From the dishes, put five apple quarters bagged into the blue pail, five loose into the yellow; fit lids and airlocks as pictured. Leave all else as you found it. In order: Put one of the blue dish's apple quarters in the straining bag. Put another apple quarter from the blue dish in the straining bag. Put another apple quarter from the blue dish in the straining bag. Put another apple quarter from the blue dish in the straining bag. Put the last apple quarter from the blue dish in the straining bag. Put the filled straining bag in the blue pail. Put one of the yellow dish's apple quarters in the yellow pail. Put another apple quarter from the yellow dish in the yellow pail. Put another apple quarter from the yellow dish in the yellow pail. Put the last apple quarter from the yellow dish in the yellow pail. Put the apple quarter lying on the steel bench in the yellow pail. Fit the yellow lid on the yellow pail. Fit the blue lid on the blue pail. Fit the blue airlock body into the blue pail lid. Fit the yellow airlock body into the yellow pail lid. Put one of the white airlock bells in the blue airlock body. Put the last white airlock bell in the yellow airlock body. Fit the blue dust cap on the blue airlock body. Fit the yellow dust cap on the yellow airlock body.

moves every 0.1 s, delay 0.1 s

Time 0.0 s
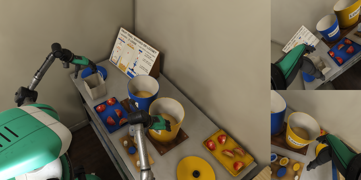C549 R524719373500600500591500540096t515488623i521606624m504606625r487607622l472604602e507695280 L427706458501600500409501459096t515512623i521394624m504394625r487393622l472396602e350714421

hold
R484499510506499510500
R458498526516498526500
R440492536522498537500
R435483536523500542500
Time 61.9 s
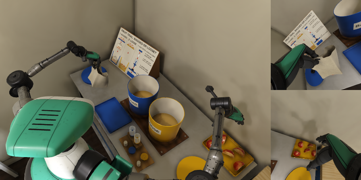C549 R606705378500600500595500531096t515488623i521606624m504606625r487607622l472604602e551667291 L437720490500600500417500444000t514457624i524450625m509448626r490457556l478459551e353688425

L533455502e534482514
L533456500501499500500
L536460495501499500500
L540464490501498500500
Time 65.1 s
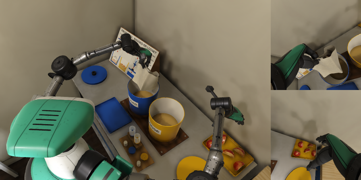C549 R606705378500600500595500531096t515488623i521606624m504606625r487607622l472604602e551668291 L512687453499600500421499438000t514457624i523450625m509448626r490457556l478459551e414668428

L498531501497500504500
L498533500497500504500
L498534500498500503500e497511503
L498536500
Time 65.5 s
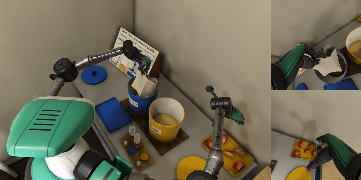C549 R607705378500600500595500531096t515488623i521606624m504606625r487607622l472604602e551668291 L512700453493600495422492438000t514457624i523450625m509448626r490457556l478459551e414673429

L498538499
L499541499
L500540500
L500540500
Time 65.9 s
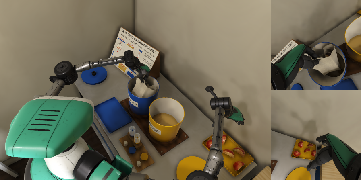C549 R606705378500600500595500531096t515488623i521606624m504606625r487607622l472604602e551667291 L511717453492600494422490438000t514457624i523450625m509448626r490457556l478459551e412680431

L499540499499500500500e497515502
L500540498e498514501
L499540499
L500536500
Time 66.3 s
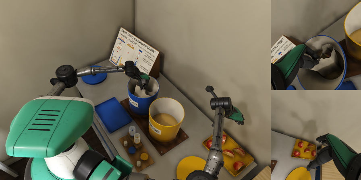C549 R606705378500600500595500531096t515488623i521606624m504606625r487607622l472604602e551667291 L511734453492599494422490439000t514457624i523450625m509448626r490457556l478459551e411687432

L500529500
L500516499
L499506499
hold
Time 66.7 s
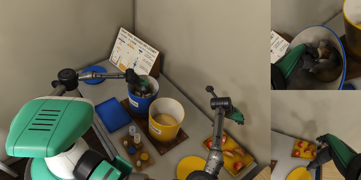C549 R607705378500600500595500531096t515488623i521606624m504606625r487607622l472604602e551667291 L511746453492599494422489439000t514457624i523450625m509448626r490457556l478459551e411692432

hold
hold
hold
L500499500
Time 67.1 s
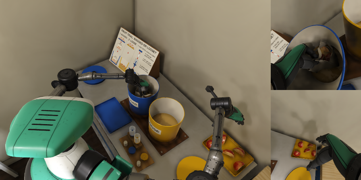C549 R606705378500600500595500531096t515488623i521606624m504606625r487607622l472604602e551667291 L511746453492599494422490439000t514457624i523450625m509448626r490457556l478459551e411693432

hold
hold
hold
hold
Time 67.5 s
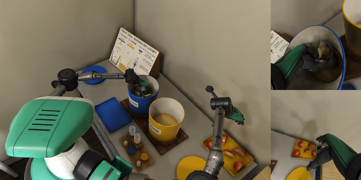C549 R606705378500600500595500531096t515488623i521606624m504606625r487607622l472604602e551667291 L511746453492599494422490438000t514457624i523450625m509448626r490457556l478459551e411693432

hold
hold
hold
hold
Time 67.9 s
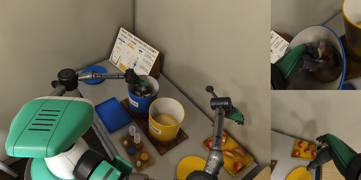C549 R606705378500600500595500531096t515488623i521606624m504606625r487607622l472604602e551667291 L511746453492599494422490438000t514457624i523450625m509448626r490457556l478459551e411692432

hold
hold
hold
hold
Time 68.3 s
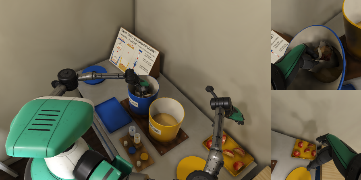C549 R606705378500600500595500531096t515488623i521606624m504606625r487607622l472604602e551667291 L511746453492599494422490439000t514457624i523450625m509448626r490457556l478459551e411692432

hold
hold
hold
L500499500t503481492i498508496m497510494
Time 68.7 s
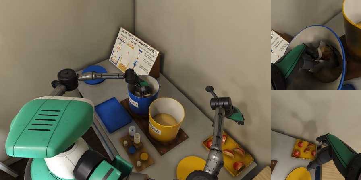C549 R606705378500600500595500531096t515488623i521606624m504606625r487607622l472604602e551667291 L511746453492599494422490439000t514457624i523450625m509448626r490457556l478459551e411692432

Lt502496498i500496500m498498498r500501502l500501501
L500498500t501520501i502474502m500480500r500501504l500501503
L500498500t502531501i501468501m499473499r500501506l500501505
L500498500t501535500i500473499m499476499r500501505l501501505
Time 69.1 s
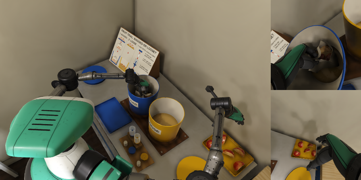C549 R606705378500600500595500531096t515488623i521606624m504606625r487607622l472604602e551667291 L511746453492599494422490438000t514458624i524443626m507442626r490458558l478459552e411692432

L500498500t500521499i498486498m498484499r500500502l501501503
L500498500t500509499i499495499r500500502l500500502
L500495500r500500502l500500502
L499483500m500499500
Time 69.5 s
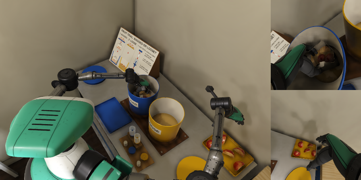C549 R606705378500600500595500531096t515488623i521606624m504606625r487607622l472604602e551667291 L511745453492599494422490439059t515491624i524416625m506417625r490459562l478461557e411692432

L499468500r500500502
L498450502t500499500l501500501e499477501
L493442505r500501501e497473501
L476450516501498500500r500501501e481479504
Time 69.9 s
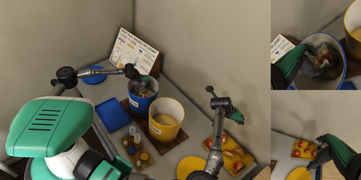C549 R606705378500600500595500531096t515488623i521606624m504606625r487607622l472604602e551668291 L511733453492599494422490439060t515491624i524416625m506416625r490459565l478460559e410687432

L459466528501496499500e466488507
L448481536501496499500e456496507
L444490539501496499500e455502505
L444494539501495499500e453502501
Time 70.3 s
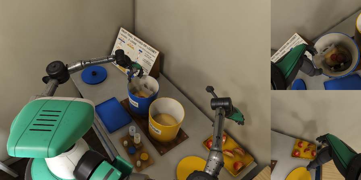C549 R607705378500600500595500531096t515488623i521606624m504606625r487607622l472604602e551668291 L496717463493600495424492435060t515491624i524416625m506416625r490460566l479460559e398681434

L444495538501495499500e457502499
L445494538501495499500e459502496
L444494539501495499500e464503495
L444494540501495499500e468503494
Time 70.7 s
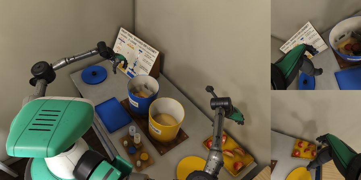C549 R606705378500600500595500531096t515488623i521606624m504606625r487607622l472604602e551668291 L473715480496600497429495430060t515491624i524416625m506416625r490460566l479460559e379682434

L444495540501495499500e470502492
L444494539501495499500
L444493539502496499500
L445495538502496499500
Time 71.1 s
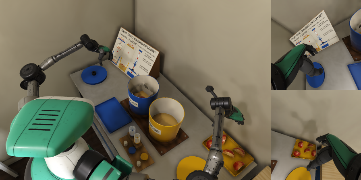C549 R606705378500600500595500531096t515488623i521606624m504606625r487607622l472604602e551667291 L449712497498600498434497425060t515491624i524416625m506416625r490460566l479460559e367683431

L447495537501495499500
L457495530501496499500
L469497521501497499500
L484498511
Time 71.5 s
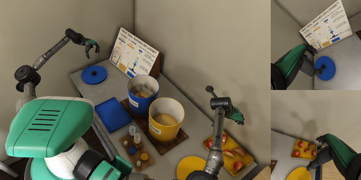C549 R606705378500600500595500531096t515488623i521606624m504606625r487607622l472604602e551668291 L427711511500600499439500421060t515491624i524416625m506416625r490460566l479460559e361684429

hold
L500499500
hold
R500500500 L500500500
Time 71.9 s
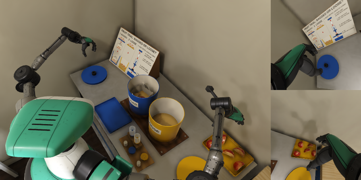C549 R606705378500600500595500531096t515488623i521606624m504606625r487607622l472604602e551668291 L423710514500600500440500420060t515491624i524416625m506416625r490460566l479460559e361684429

R500505501e503514501 L501505500e501506501
R500513501e507530502 L501512500500500501500e502519503
R500522500499500501500e508540502 L501521501e503531505
R501526501e508542503 L502526501e502536505
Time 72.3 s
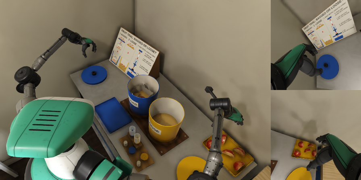C549 R606708378500600500595500531096t515488623i521606624m504606625r487607622l472604602e552673291 L423713514500600500440500420060t515491624i524416625m506416625r490460566l479460559e361687429

R501524501e506538502 L501524501e501533505
R500522501e506536502 L499522500e501531505
R499519500e505532503 L499519500499500500500e501528504
R500520500e505531503 L500519500e501527505
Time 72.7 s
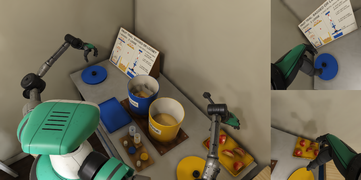C549 R607718379500600499595501531096t515488623i521606624m504606625r487607622l472604602e555690292 L424724515499600500440500420060t515491624i524416625m506416625r490460566l479460559e362702431

R500522500e505534503 L501521500e501531505
R500522500e505535503 L500522500e500533505
R499521500e505535504 L500521500e500533505
R499520500e506536505 L499520499e501533505
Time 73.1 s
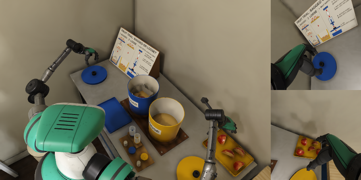C549 R607728379500600499595500531096t515488623i521606624m504606625r487607622l472604602e557704293 L424733515499600499440499420060t515491624i524416625m506416625r490460566l479460559e362714433

R500520500e505535505 L500519499e502533505
R500518499e505533504 L500517500e502531505
R499515498e505535506 L500514499501500500500e503532506
R499509499e505533508 L499508499e504530507
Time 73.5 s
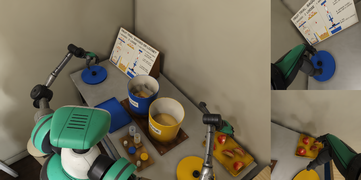C549 R607736378500600500595500531096t515488623i521606624m504606625r487607622l472604602e559719295 L424741515500600499440499420060t515491624i524416625m506416625r490460566l479460559e362728436

R499501499e504521507 L499501499e505519504
R499497499e501509504 L499497499e503507502
Le501500499
R499502499500500500500 L499502498500500500500
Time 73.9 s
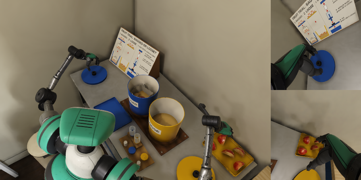C549 R607737378500600500595500531096t515488623i521606624m504606625r487607622l472604602e561728297 L424742515500600500440500420060t515491624i524416625m506416625r490460566l479460559e364736438

hold
hold
Rr500499500 L500501501
Ri501500500m501500500r500482501l500494503
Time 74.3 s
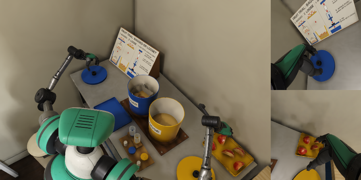C549 R606738378500600500595500531096t515488623i521606624m504606625r487607622l472604602e561728297 L423743514500600501440500420060t515491624i524416625m506416625r490460566l479460559e364736437

Ri502500500r501452490l503467507
Rm502500500r502437461l507440489
R500500500i502500500r502455449l507442460
Rr501481459l503469454
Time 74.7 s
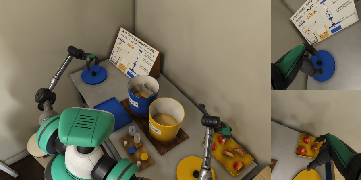C549 R606738378500600500595500531096t515488623i523606624m505606625r488559611l476571608e561728297 L423743514500600500440500420060t515491624i524416625m506416625r490460566l479460559e364736437

Rr501497482l500494468
Rr501499496l500502489
R501501499500499500500t500502501i500495501m500498500r500500495l501500496
R509509497500493500500t500507501i500489501m500492500l501500498
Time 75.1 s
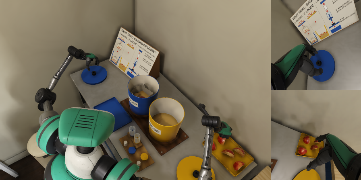C549 R606738378500600500595500531096t515488623i524605624m506606625r490540570l478539562e561728297 L423743514500600500440500420060t515491624i524416625m506416625r490460566l479460559e364736437

R520518494501485500500t500511501i500486501m500488500
R533530491501476500500t500512501i500488500m500488500r500500499
R542538489502469500500t500513500i500489500m500488500
R546542487502465500500t500512500i500489500m500488500
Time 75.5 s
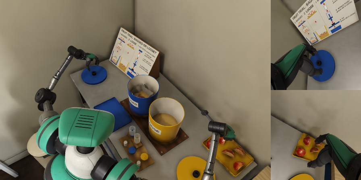C549 R614745376500600500587500549080t515498624i524591626m506595625r490540566l479539560e560729292 L423743514500600500440500420060t515491624i524416625m506416625r490460566l479460559e364736437

R546541487503465499500t500512500i500496500m500488500
R538533490503471499500t500505500i500496500m500495500
R527524493503479499500t500504500i500497500m500495500
R514513497502489499500t500501500i500499500m500499500
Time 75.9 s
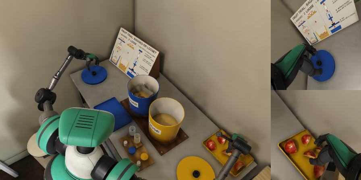C549 R633761371501600502556498583056t515511624i524582626m506582625r490540566l479539560e560733294 L423743514500600500440500420060t515491624i524416625m506416625r490460566l479460559e364736437

R505505498t500512499i499494499m500493499r500500498l500500498
Rt500502500i500499500m500499500r501500500l501500500
Rt500508499i500495499m500495499r500500499l500500499
Rt500496500i500502500m500502500r500500501l500500501
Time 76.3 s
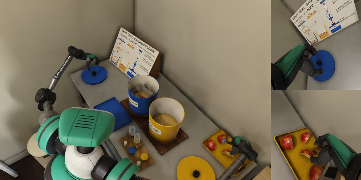C549 R636764370501600504547496588044t515518624i523577625m506577625r490540565l479539559e561734298 L423743514500600500440500420060t515491624i524416625m506416625r490460566l479460559e364736437

hold
R500502500
R500511500499499500500
R499522499
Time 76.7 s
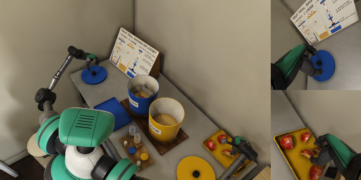C549 R636764370501600504547496588049t515515624i523579625m506579625r490540566l478539559e561734298 L423743514500600500440500420060t515491624i524416625m506416625r490460566l479460559e364736437

R498528499
R498526499
R499516500
hold
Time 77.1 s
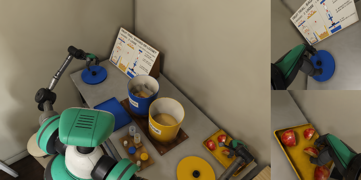C549 R636775370501600503547497588049t515515624i523579625m506579625r490540566l478539559e560737296 L423743514500600500440500420060t515491624i524416625m506416625r490460566l479460559e364736437

R500502500
hold
Rt500503500i500498500m500499500
R500501500t500508500i500493500m500493500
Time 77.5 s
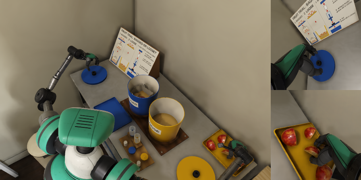C549 R636776370501600503547497588049t515515624i523579625m506579625r490540566l478539559e560737296 L423743514500600500440500420060t515491624i524416625m506416625r490460566l479460559e364736437

Rt500512500i500488500m500489500
R500501500500500499500t500512500i500489500m500489500
Rt500511500i500489500m500489500
Rt500501500i500499500m501500500
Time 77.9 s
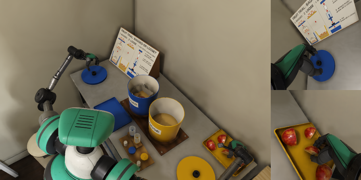C549 R636776370502600502547497588033t515522624i523570625m506570625r490540566l478539559e560737296 L423743514500600500440500420060t515491624i524416625m506416625r490460566l479460559e364736437

Rt500508498i500498499m500499499r500500498l500500499
Rt501515496i499495498m500496497r500500497l501500497
Rt501518496i499493498m499493498
Rt502518496i499491498m500492498r500500497
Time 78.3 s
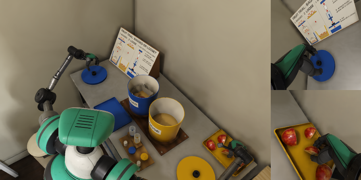C549 R636776370502600502547497588032t515522624i524569625m506569625r490540565l478539558e560737296 L423743514500600500440500420060t515491624i524416625m506416625r490460566l479460559e364736437

Ri499490498m500492498r500500497l501501498
Rl501500498
Ri499491498r500500497l500500498
Rr500500497l500500498
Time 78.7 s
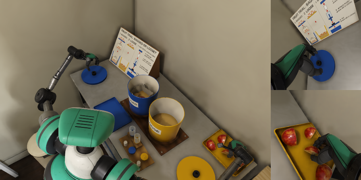C549 R636776370502600503547497588030t515523624i524569625m506569625r490540561l479540555e560737296 L423743514500600500440500420060t515491624i524416625m506416625r490460566l479460559e364736437

hold
R500500500r500501497l500501498
R500488500
R498473501
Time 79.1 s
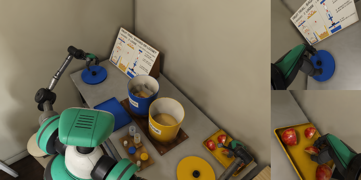C549 R636776370502600502547497588030t515523624i524569625m506568625r490540558l479540553e560737296 L423743514500600500440500420060t515491624i524416625m506416625r490460566l479460559e364736437

R484460507500500501500r499501499l500501499
R467456513498499501500e499486491
R457455517497499501500e499486491
R454456518497498502500r500502499l500501499
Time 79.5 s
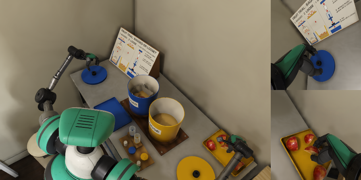C549 R629762373501600501546498589030t515523624i524569625m506569625r490541557l478541552e560733294 L423743514500600500440500420060t515491624i524416625m506416625r490460566l479460559e364736437

R453458519497498502500
R453457520497498502500
R452457519497499502500
R452456519497499502500
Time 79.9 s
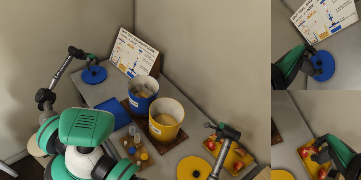C549 R609744380500600497544502590030t515523624i524569625m506569625r490543556l478542551e560729294 L423743514500600500440500420060t515491624i524416625m506416625r490460566l479460559e364736437

R451457520497498502500
R451459521496498502500e503487527
R448464521496498502500
R445470522497498502500
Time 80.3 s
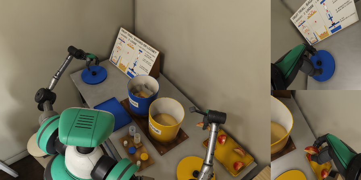C549 R589727388497600493542507590030t515523624i524569625m506569625r490543556l478542551e562725304 L423743514500600500440500420060t515491624i524416625m506416625r490460566l479460559e364736437

R442480523497498502500
R441488524497498502500
R440495524497498502500t503517496e497486525
R440499524497498501500e496480518
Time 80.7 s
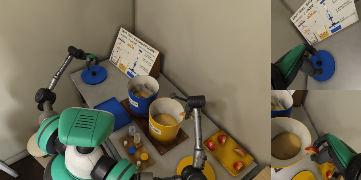C549 R565718397495599489539512591030t515523624i524569625m506569625r490543556l478542551e562721317 L423743514500600500440500420060t515491624i524416625m506416625r490460566l479460559e364736437

R449509520497499501500e496486516
R461522515498499501500e498500512
R479537508e502514499
R493547502e504520489
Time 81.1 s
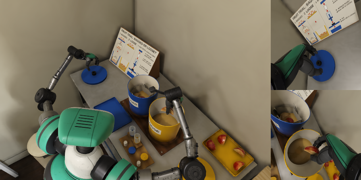C549 R543721405494599484537517591030t516523624i524569625m506568625r490543556l478542551e560716324 L423743514500600500440500420060t515491624i524416625m506416625r490460566l479460559e364736437

R501552500500500501500e504522483
R501551499e503521482
R500544499e502516485
R500535499
